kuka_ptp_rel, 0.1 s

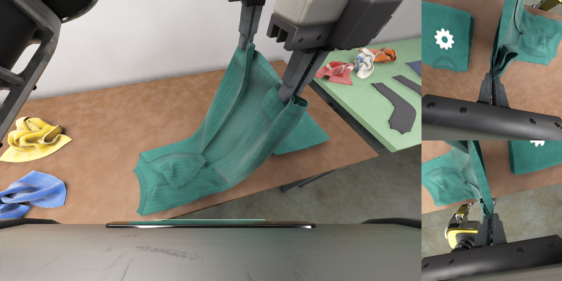R joints 125 42 -93 122 -53 95 -114, 293 -127 1190, -6 -1 -100, 26 -96 -1, 6. L joints 107 -7 -82 56 -79 104 -99, 463 -79 1190, 0 0 -100, -27 96 0, 4. Torso joints 480. Base. Head 0 58. Camera 108 -1 1338, 53 0 -85, 0 -100 0

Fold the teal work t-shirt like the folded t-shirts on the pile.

R: PTP_REL {A1 -1.53, A2 -2.12, A3 -0.64, A4 1.33, A5 -1.72, A6 -2.62, A7 2.49}
R: GRIP(6.8)
L: PTP_REL {A1 -1.69, A2 2.94, A3 -0.54, A4 4.86, A5 -0.26, A6 -1.05, A7 1.57}
L: GRIP(0.0)
